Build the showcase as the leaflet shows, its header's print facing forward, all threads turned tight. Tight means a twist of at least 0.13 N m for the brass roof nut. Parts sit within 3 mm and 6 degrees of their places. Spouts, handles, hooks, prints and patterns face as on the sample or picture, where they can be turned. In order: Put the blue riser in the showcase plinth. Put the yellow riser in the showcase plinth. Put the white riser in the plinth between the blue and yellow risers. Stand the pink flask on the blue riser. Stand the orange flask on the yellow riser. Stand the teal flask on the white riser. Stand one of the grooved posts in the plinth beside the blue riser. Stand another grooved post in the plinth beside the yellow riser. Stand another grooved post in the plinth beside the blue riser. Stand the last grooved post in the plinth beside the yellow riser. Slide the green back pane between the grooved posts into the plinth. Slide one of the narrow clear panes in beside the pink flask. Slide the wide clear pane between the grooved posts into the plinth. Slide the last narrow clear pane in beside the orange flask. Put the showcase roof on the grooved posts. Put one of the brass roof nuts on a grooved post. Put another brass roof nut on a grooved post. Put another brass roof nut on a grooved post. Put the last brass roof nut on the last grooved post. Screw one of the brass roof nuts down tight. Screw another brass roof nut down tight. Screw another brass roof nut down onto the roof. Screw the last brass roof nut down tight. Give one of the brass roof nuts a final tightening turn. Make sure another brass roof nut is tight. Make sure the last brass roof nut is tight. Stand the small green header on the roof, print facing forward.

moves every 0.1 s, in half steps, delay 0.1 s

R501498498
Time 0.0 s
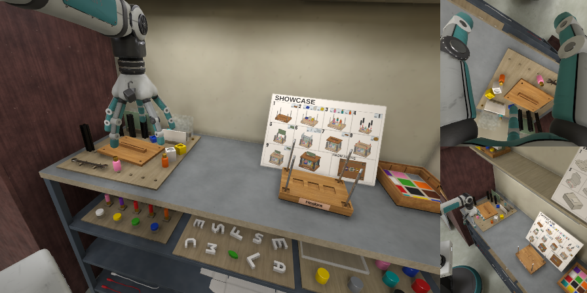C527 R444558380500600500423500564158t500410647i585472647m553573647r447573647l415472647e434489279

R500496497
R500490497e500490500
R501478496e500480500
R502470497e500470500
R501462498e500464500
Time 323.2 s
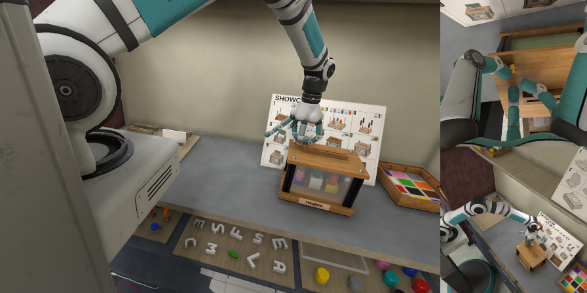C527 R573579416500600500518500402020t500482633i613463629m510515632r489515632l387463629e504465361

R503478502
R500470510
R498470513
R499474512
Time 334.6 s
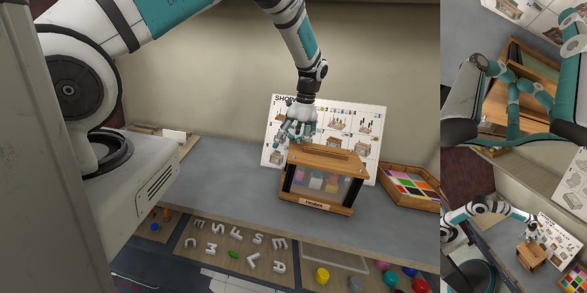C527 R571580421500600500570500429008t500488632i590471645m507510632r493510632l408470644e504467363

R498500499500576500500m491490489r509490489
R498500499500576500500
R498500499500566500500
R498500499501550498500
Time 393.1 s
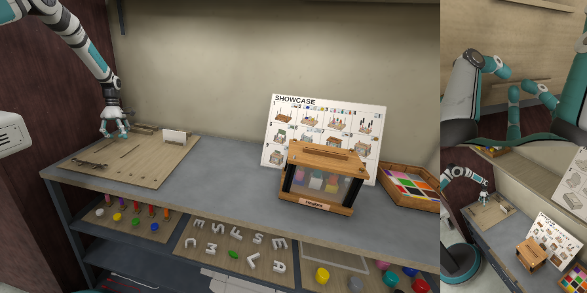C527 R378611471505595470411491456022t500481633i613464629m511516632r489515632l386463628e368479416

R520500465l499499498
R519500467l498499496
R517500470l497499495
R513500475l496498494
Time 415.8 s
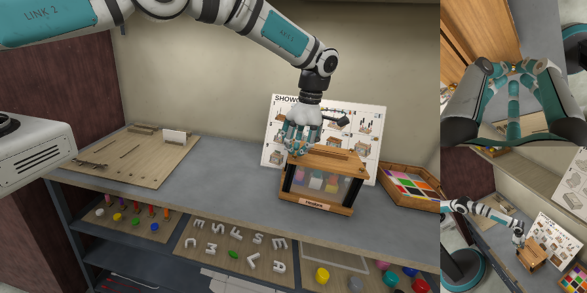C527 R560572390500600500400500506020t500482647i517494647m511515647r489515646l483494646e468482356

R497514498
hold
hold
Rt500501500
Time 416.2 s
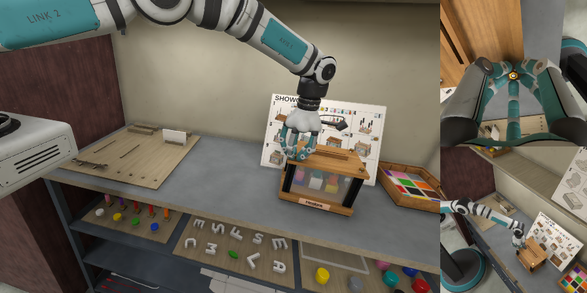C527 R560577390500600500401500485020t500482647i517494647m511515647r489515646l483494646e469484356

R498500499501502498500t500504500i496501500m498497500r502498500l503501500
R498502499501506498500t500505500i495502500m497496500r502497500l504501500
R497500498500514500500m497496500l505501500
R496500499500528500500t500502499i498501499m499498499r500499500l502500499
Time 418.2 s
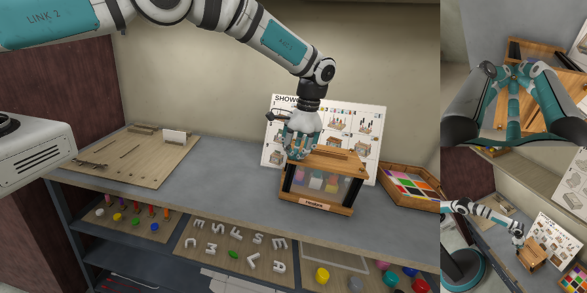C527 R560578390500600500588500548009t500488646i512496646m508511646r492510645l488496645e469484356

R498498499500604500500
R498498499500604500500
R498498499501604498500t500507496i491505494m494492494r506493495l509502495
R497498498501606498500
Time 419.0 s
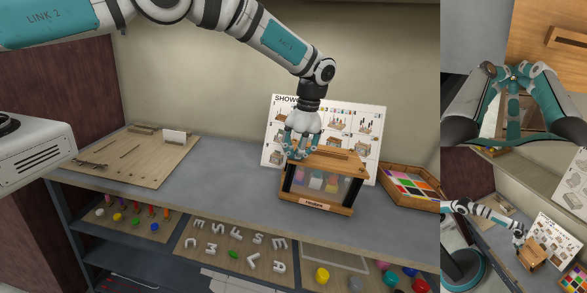C527 R560578390500600501539501408009t500489646i512496646m508511646r493510645l489496645e469483356

R497498498500604500500
R497498498500606500500
R497498498499606502500i492504495
R497498498499604502500t500505497r505494495
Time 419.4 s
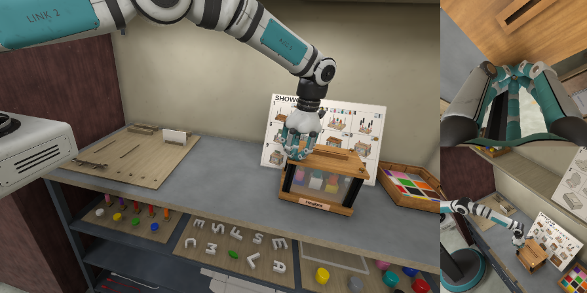C527 R560578390500600501472501404009t500489646i512496646m508511646r493510645l489496645e469483356

R497498498498604499500l507501496
R497498498498578499500i493505495
R497498498500536500500
Rt500507497i491506494m493491494r506492495l509502495
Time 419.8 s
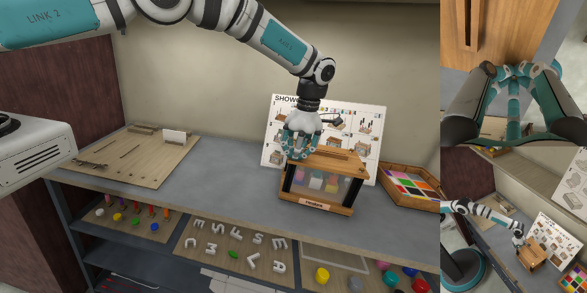C527 R560578390500600500416500446009t500488646i512496646m508511646r492510645l489496645e469483356

Rt500507496i490505494r507492494l510502494
Ri489505494
Ri490504494m494491494
R497496498500498500500t500503498i495502497m497496497r503496497l505501497
R497494498500496500500t500500501i501500500m501500500r500500501l500500501
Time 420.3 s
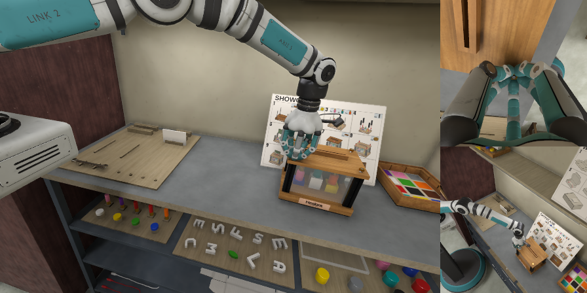C527 R560578390500600500414500449009t500488646i512497646m508511646r492510645l489496645e469483356

R497492498500488500500t500499500m501501500r500501500l499500500
R497492498500480500500i501500500r500501500
R497494498500456500500t500499499m500501500r500501499l499500499
R497494498500422500500t500499499i502500499m501502500r499501499l499500499
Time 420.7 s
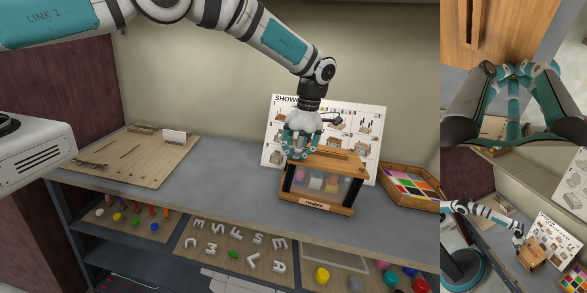C527 R560577390500600500419500441012t500487647i514496646m509512646r492511646l487496646e469483356

R497496500500402500500t500497500i503499500m502503500r498503500l497499500
R497498500500396500500t500497500i503499500m501502500r499502500l497499500
R498498499500396500500t500497500m501501500
R497496498500396500500i502499501m501501501r499501501l498500501
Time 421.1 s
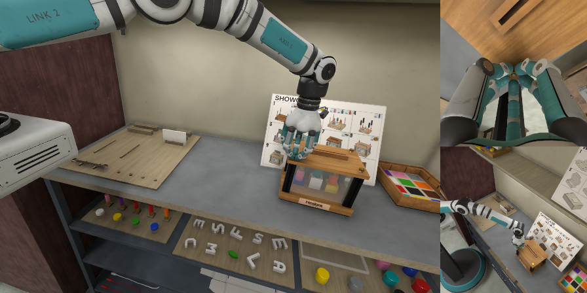C527 R560577390500600500473500404017t500484646i516496646m510514646r490513645l485495645e469483356

R497498498500396500500t500498501
R497498498500396500500l499500501
R498498499502396501500i501499500r499501501
R498496499502396501500
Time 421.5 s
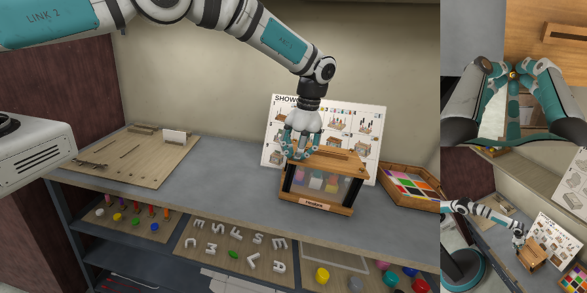C527 R560577390500600500548500413020t500481647i517495647m511515647r490514646l483495646e469483356

R497498498501396498500l499500500
R496498499501394498500
R496496499500394500500
R497496498500396500500
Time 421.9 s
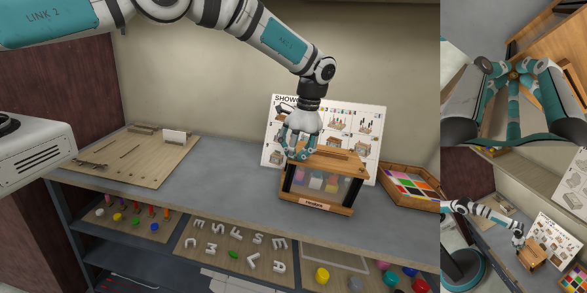C527 R560577390500600501596500473021t500481647i518494646m511515647r489515646l482495646e468483356

R498498499500396500500
R498498499500396500500
R498498499500396500500
R497496498500396500500
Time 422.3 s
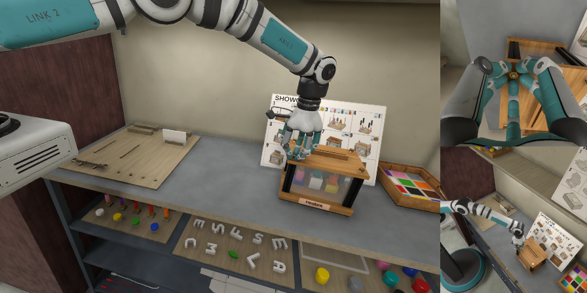C527 R560577390500600500587500549021t500481647i518494646m511515647r489515646l482495647e469483356

R497496498500396500500
R497498498500396500500
R498498499501396498500
R497498500501396498500
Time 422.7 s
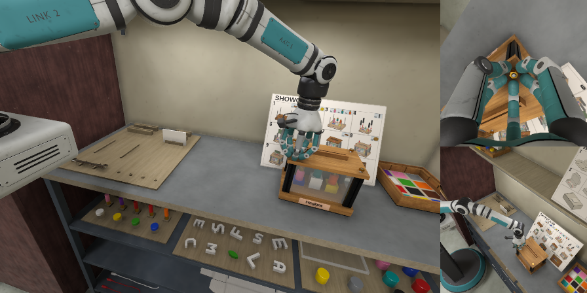C527 R560577390500600500527500596021t500481647i518494646m511515647r489515646l482495647e469484356

R496496499500396500500
R497496498500394500500
R498498499500394500500
R497498498500396500500
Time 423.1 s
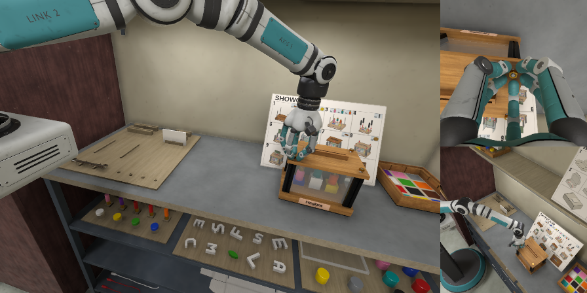C527 R560577390500600500451500587021t500481647i518494646m511515647r489515646l482495647e469483356

R497498498501396498500
R497496498501396498500
R498496499500396500500
R497496500500408500500
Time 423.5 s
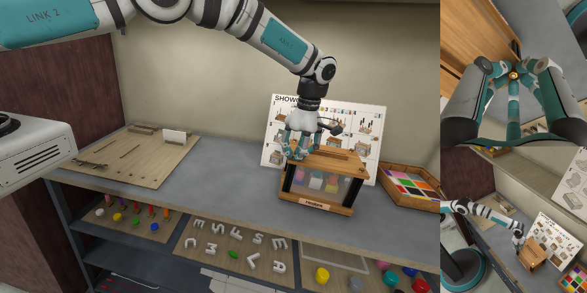C527 R560577390500600500404500527021t500481647i518494646m511515647r489515646l482495647e469483356

R496498499500448500500
R497498498
R498498499501498498500
hold
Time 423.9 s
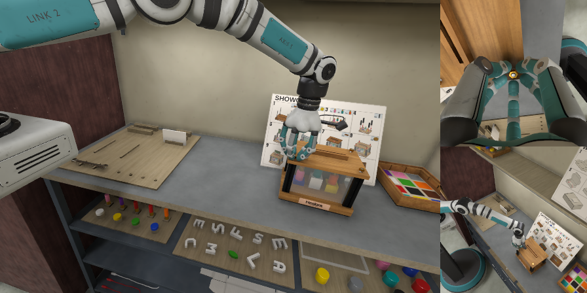C527 R560577390500600500401500485021t500481647i518494646m511515647r489515646l482495647e469483356

hold
R497500498500504500500t500503500i498500500m498498500r501498500l502500500
R497502498500508500500t500506500i496501500m497496500r503496500l505501500
R497502498500514500500i496501500m497496500
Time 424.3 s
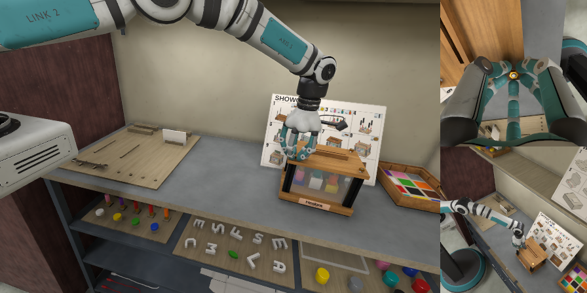C527 R560577390500600500401500485020t500482647i518494646m511515647r489515647l482495647e469483356

R497500498500528500500i495502500m498497500r503497500l505501500
R497500498500558500500t500504497i495502497m496495497r503496497l505502497
R497500498500588500500t500509494i488504492m492489492r507490492l512504492
R497500498500602500500t500510494i488504492m491489491r508488491l513504491
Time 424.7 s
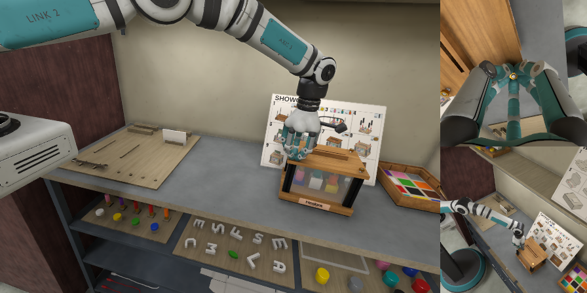C527 R560577390500600500400500510011t500487647i513496646m508510647r492511647l487496647e469483356

R498498499500604500500
R498498499500604500500t500510494i489505493m490489491r508487491l514504491
R497498498500604500500r508486491
R497498498500606500500m489489491
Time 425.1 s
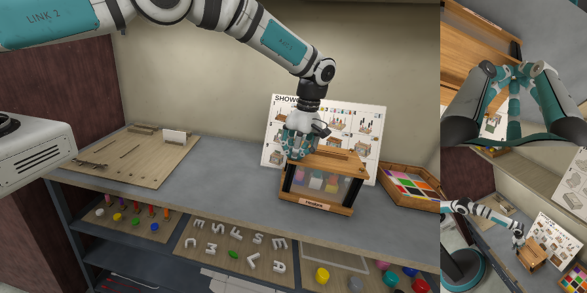C527 R560578390500600500436500577008t500488645i511496644m508509645r494511645l488496645e469484356

R498498499500606500500i489504493
R498498499500604500500
R497498498500604500500
R497498498500604500500m488490491r506485491
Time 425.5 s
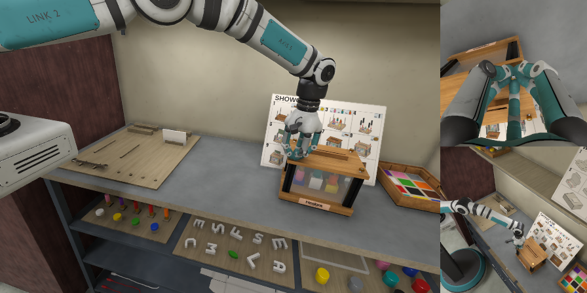C527 R560578390500600500499500600007t500488645i511496644m508509645r494511645l488496645e469484356

R497498498500604500500
R497498498500604500500
R497498498500606500500
R497498498500606500500
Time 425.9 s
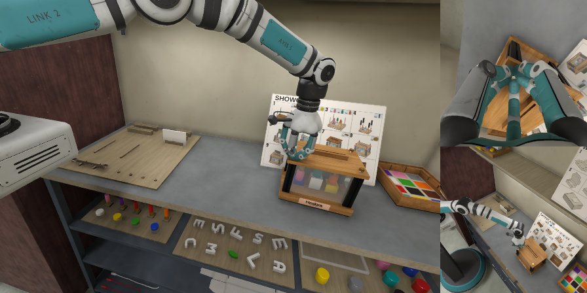C527 R560578390500600500577500564008t500488645i511496644m507509645r493511645l488496645e469484356

R497498498500604500500
R497498498500604500500
R497498498500604500500
R497498498500604500500
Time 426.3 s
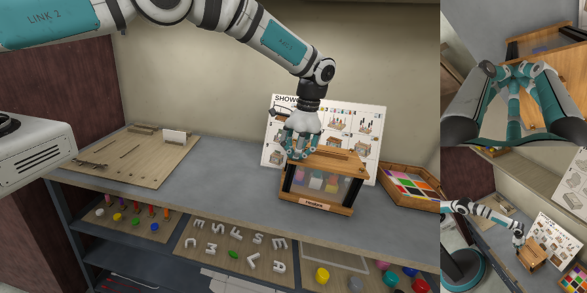C527 R560578390500600500600500491008t500488645i511496644m507509645r493510645l488496645e469484356

R497498498500606500500
R497498498501606498500
R497498498501604498500i490504494m488490491r506485490l513505492
R497498498500604500500
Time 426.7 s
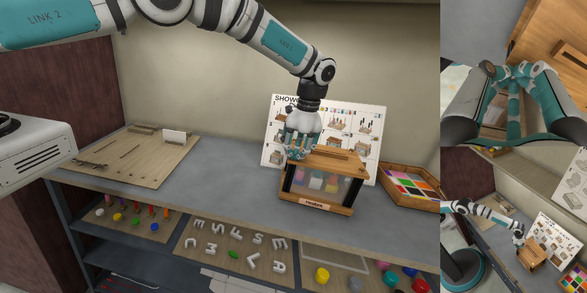C527 R560578390500600500571500430007t500488645i511496644m507509645r493510645l488496645e469484356

R497498498500604500500
R497498498500604500500
R497498498500606500500
R497498498500606500500
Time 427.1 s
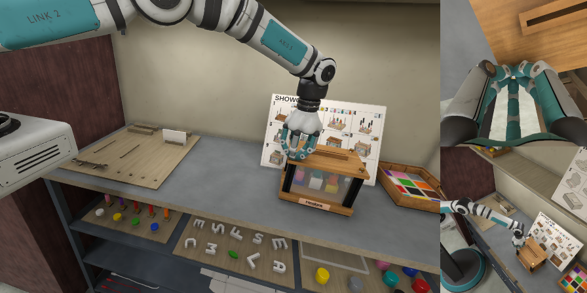C527 R560578390500600500491500400007t500488645i511496645m507509645r492510645l488496645e469484356

R497498498500604500500
R497498498498604499500
R497498498498578499500
R496498499500536500500
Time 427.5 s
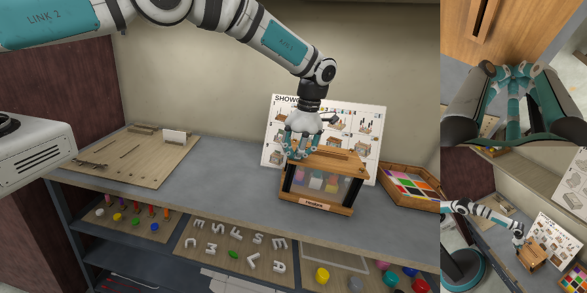C527 R560578390500600500423500436007t500488645i511496644m506509645r492509645l488496645e469484356

hold
hold
R498496499500496500500t500507496i493503496m492493494r506490493l510504494
R498494499500492500500t500502499i498501499m498498498r502497498l503501498
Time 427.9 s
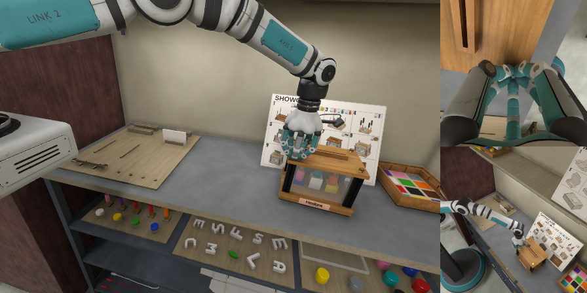C527 R560578390500600500414500449007t500488645i511496644m506509645r492509645l488496645e469484356

R497492498500484500500t500499500i501500500m501500500r500501500l499500500
R496490499501472498500
R496492499501442498500t500500499i501500500m500501500r499500500
R498496499500412500500t500499500i501499500m500501500r499501500l499500500
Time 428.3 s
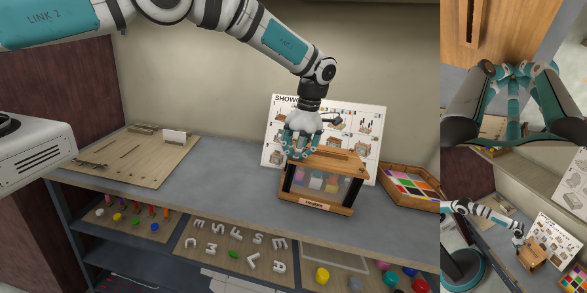C527 R560577390499600500419500441010t500486646i512496645m507510646r492511646l487495646e469483356

R498498499500400500500t500497500i502499500m501502500r498502500l498499500
R498498499500396500500
R497496498500396500500m502502500
R497496498500396500500t500498500i502500500m502502500r499502500l498500500
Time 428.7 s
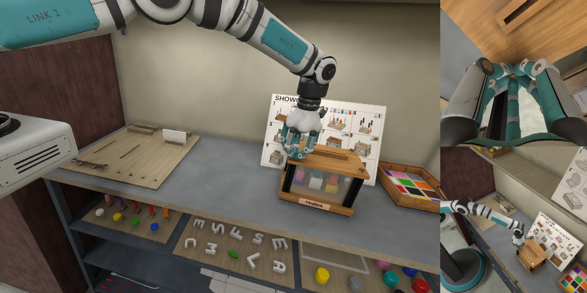C527 R560577390500600500480500402014t500484646i514495645m508512646r490512645l486495645e469483356

R497498498501396498500t500498501i503499501m502503501r499502501l498500501
R498498499501396498500m502502501r499502501l498500501
R498496499500396500500i503499502l498499501
R497496498500394500500
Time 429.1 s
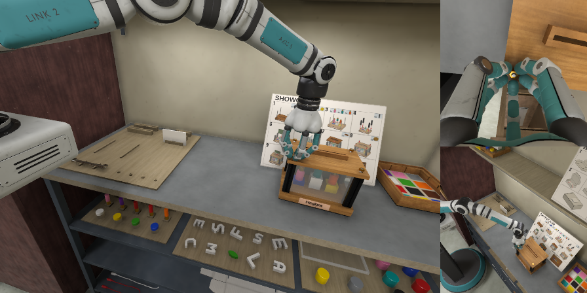C527 R560577390500600500555500416019t500482646i516495645m510514646r489514646l484495646e468483356

R497498498500394500500m501501500r500501500
R498496499500396500500
R497498500500396500500
R496498499500396500500
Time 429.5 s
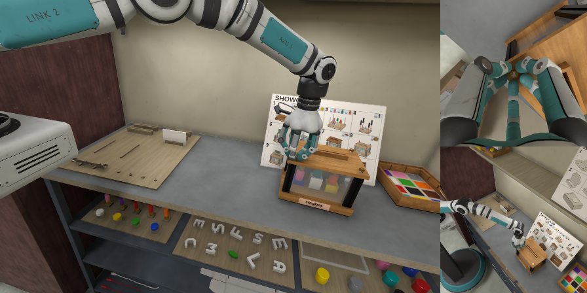C527 R560577390500600500598500480021t500482647i518494647m511515646r489515646l482494646e469483356

R497498498500396500500
R498496499500396500500
R498496499500396500500
R497498498500396500500
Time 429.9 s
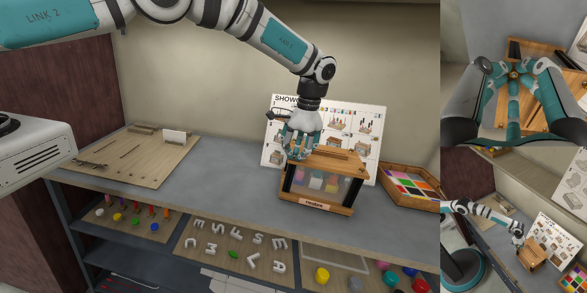C527 R560577390500600500583500555021t500482647i518494647m511515646r489515646l482494646e469483356

R497498498500396500500
R497496498500396500500
R498496499500396500500
R497498500500394500500
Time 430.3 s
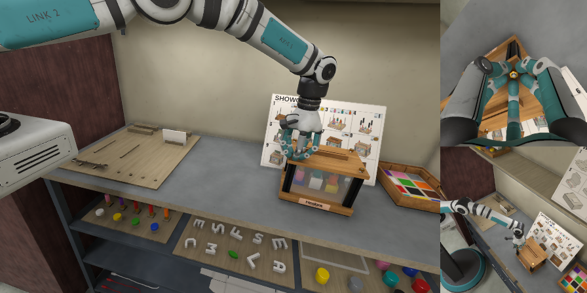C527 R560577390500600500520500598021t500482647i518494647m511515646r489515646l482494646e469483356

R496498499500394500500
R497498498500396500500
R497498498501396498500
R497498498501396498500
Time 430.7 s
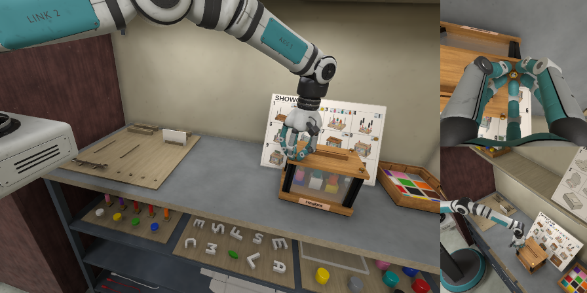C527 R560577390500600500445500583021t500482647i518494647m511515646r489515646l482494646e469483356

R498496499500396500500
R498496499500396500500
R498498499500396500500
R497498498500422500500
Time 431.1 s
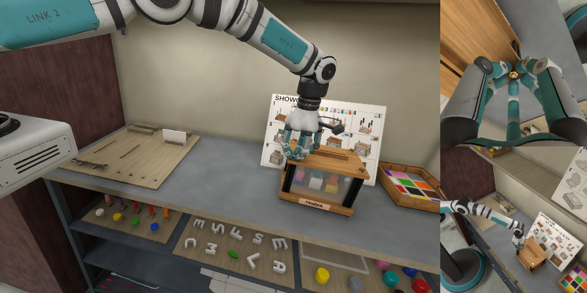C527 R560577390500600500402500520021t500482647i518494647m511515646r489515646l482494646e469483356

R496498499500464500500
hold
hold
Ri499501500
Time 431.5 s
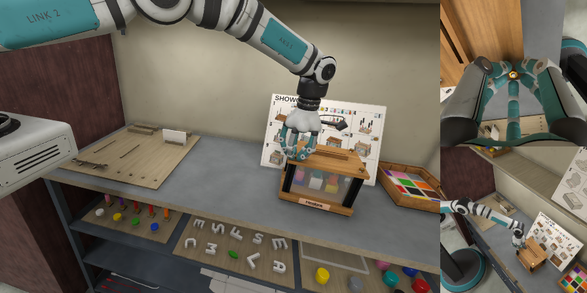C527 R560577390500600500401500484021t500482647i518494647m511515646r489515646l482494646e469483356

R497500498501504498500t500504500i496502500m498497500r502498500l503501500
R497502498501508498500t500505500i495502500m497496500r502497500l504502500
R498502499500516500500t500505500i495502499r502497500l504502500
R498502499500528500500m497496500r503497500l504502500
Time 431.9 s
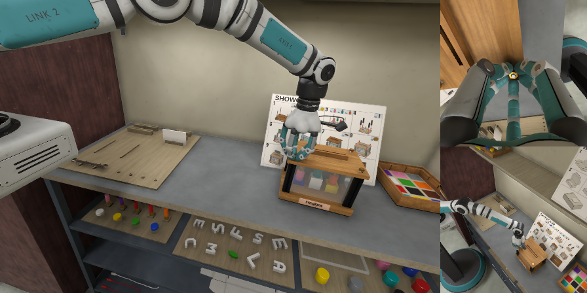C527 R560577390500600500401500489015t500485647i514495647m509513647r490513646l485495647e468483356

R497500498500558500500t500504498i494502497m497495497r503496497l506502497
R497500498500588500500t500507496i489503494m494492494r506492494l510503494
R497500498500602500500t500509495i487504493m493491493r506491494l511503493
R496500499500604500500t500506496i490503494m494493495r504493496l508501495
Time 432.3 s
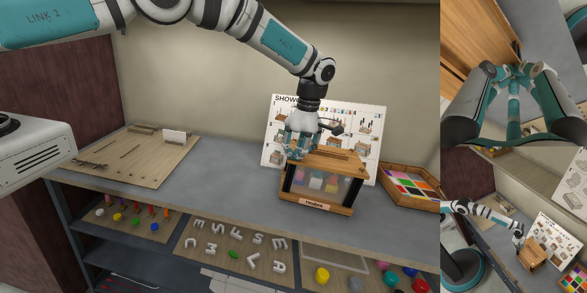C527 R560578390500600500407500538009t500488646i512496646m508510646r493511645l488497645e469483356

R496500499500604500500t500508496i488504493m493492494r505492495l510501494
R496500499500604500500
R498498499500604500500t500509495i488505492m493491493r506491494l512502493
R498500499502604501500t500508495i489504493m494491494l511502494
